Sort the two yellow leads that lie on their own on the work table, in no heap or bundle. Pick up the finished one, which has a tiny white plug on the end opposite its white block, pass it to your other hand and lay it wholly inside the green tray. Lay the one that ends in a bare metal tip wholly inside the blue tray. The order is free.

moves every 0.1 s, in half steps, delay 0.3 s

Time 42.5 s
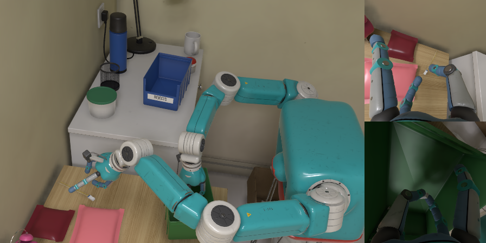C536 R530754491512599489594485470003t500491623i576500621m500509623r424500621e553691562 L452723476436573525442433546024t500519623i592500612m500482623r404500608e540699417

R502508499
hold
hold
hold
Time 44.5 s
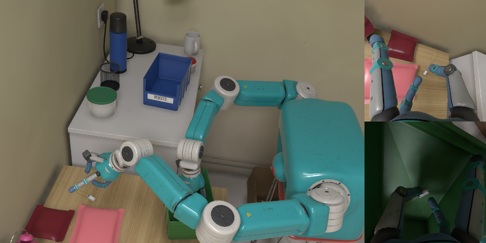C536 R530760490512599491594485470020t500483623i594500610m500517623r406500610e553694560 L452724476436573525442433546024t500519623i592500612m500482623r404500608e540699417

R499410482484502502500i502500498r498500498
R495410491482504501500
R487422514475510501500t500498500m500502500 L501500504
R477438544466520497500 L499506511
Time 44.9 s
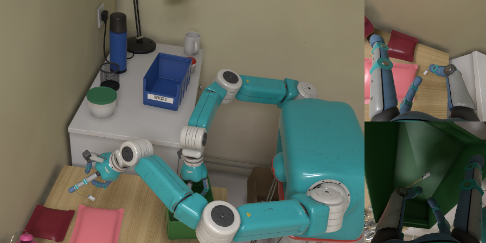C536 R530744486510598483595485471020t500483623i595500610m500517623r405500610e554688561 L452723476436573525442433546024t500519623i592500612m500482623r404500608e540699417

R468452565461524494500 L494518522501500502500
R465456570459526495500 L489530536
R467454567459526495500 L486542547503500503500
R467454569459524495500 L483550559
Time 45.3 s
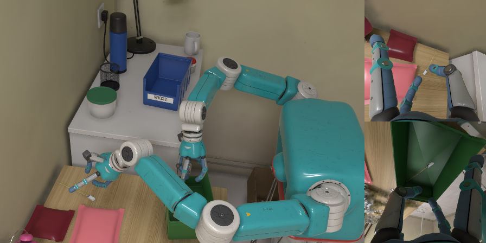C536 R526728491507592461591478465023t500482623i595500610m500518623r405500610e553682574 L451725477436572525442433546024t500519623i592500612m500482623r404500608e540700418

R465454570461524494500 L484556561503500503500
R465456570461526494500 L486554554504500505500
R468456565462524496500 L490550540
R471460560463522496500 L494548524
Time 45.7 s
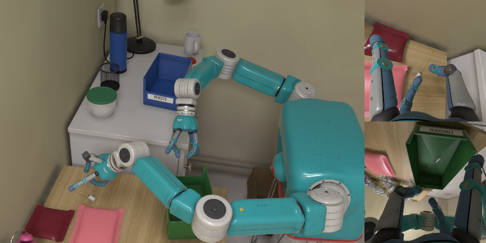C536 R519720504501577437584465458024t500481623i595500610m500519623r405500610e555687600 L448734487435571526443431545024t500519623i592500612m500482623r404500608e538704426

R473464553468520496500 L497544513
R477470544472518497500 L499536504
R483474536479514498500 L502524499
R487478528483510499500 L502514499
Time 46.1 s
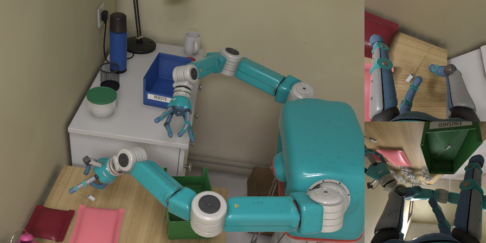C536 R511709521488554417573448456024t500481623i595500610m500519623r405500610e562693618 L445747496433569527445429544024t500519623i592500612m500482623r404500608e537711435

R491484519487508497500 L502504501
R494490514491506498500
R498492507
hold
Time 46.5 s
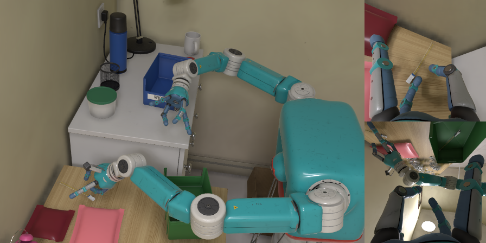C536 R507704528480540411568440457024t500481623i595500610m500519623r405500610e566698626 L445753497433569527445429544024t500519623i592500612m500482623r404500608e537714437

hold
hold
L501498498
L501502496
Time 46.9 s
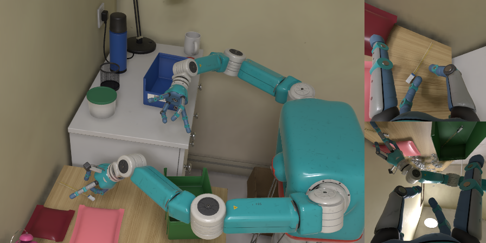C536 R506703529478538410567439458024t500481623i595500610m500519623r405500610e567699627 L445753497433569527445429544024t500519623i592500612m500482623r404500608e537714437

L500506494
L500506494
L500506494
L500504494
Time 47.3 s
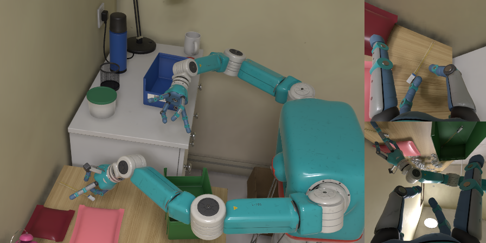C536 R506703529478538410567439458024t500481623i595500610m500519623r405500610e567699627 L445754496433569527445429544024t500519623i592500612m500482623r404500608e537715436

L500504494
L502506493
L503506495
L501504498
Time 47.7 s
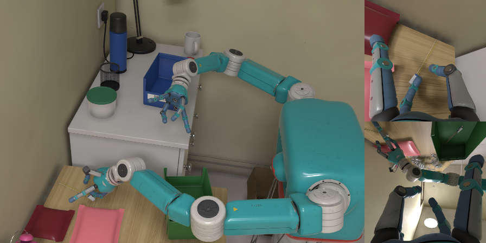C536 R506703529478538410567439458024t500481623i595500610m500519623r405500610e567699627 L445755495433569527445429544024t500519623i592500612m500482623r404500608e537716436

L500504500
L502506499
L502506499
L502506499
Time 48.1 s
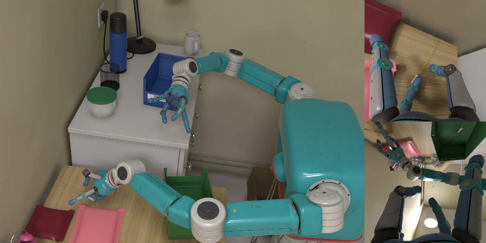C536 R506703529478538410567439458024t500481623i595500610m500519623r405500610e567699627 L445757494433569527445429544024t500519623i592500612m500482623r404500608e537717435

L502496499
Lm500497501
Lm500496502
Lm500498501
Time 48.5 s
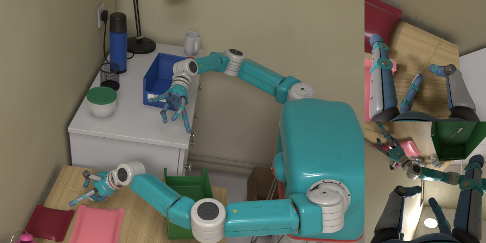C536 R506703529478538410567439458024t500481623i595500610m500519623r405500610e567699627 L445759494433569527445429544021t500519623i592500612m500484622r404500608e537717435

Lm500498501
Lm500498501
hold
L501500502
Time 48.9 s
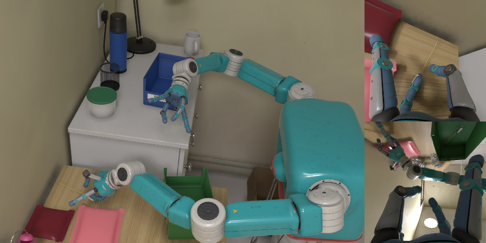C536 R506703529478538410567439458024t500481623i595500610m500519623r405500610e567699627 L445758494433569527445429544023t500519623i592500612m500482623r404500608e537717435

L501502502
Lm500497501
L502500499
L504500501m500496501
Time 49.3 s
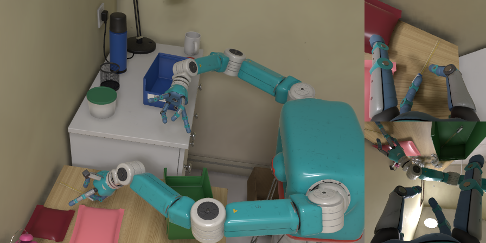C536 R506703529478538410567439458024t500481623i595500610m500519623r405500610e567699627 L445758494433569527445429544023t500519623i592500612m500482623r404500608e537717435

L508500500
L516500500
L525502499m500495501
L533502499
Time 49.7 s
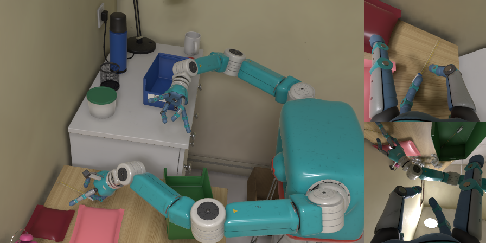C536 R506703529478538410567439458024t500481623i595500610m500519623r405500610e567699627 L445758494433569527445429544023t500519623i592500612m500483623r404500608e537717435

L542500501
L546500500m500494502
L548498499
L550496501m500501500
